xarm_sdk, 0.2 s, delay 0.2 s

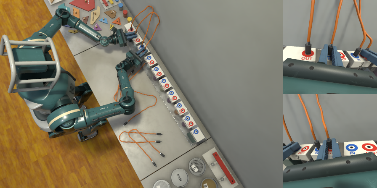R 641 27 151, 96 26 -6, 26 -97 0, 13. L 639 159 151, 98 -20 -3, -20 -98 1, 13. Base. Camera 249 -540 1429, 17 23 -96, 88 -48 4
right.set_servo_cartesian([641.1, 26.5, 151.5, -179.7, -86.3, 14.8])
right.set_gripper_position(97)
left.set_servo_cartesian([638.6, 159.0, 151.3, 168.8, -88.5, -0.5])
left.set_gripper_position(97)
base.move(0.0, 0.0, 0.0)

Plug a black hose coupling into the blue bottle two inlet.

right.set_servo_cartesian([640.0, 26.1, 155.4, -180.4, -86.7, 15.4])
right.set_gripper_position(4)
left.set_servo_cartesian([636.4, 158.9, 157.2, 167.1, -88.9, 1.2])
left.set_gripper_position(4)
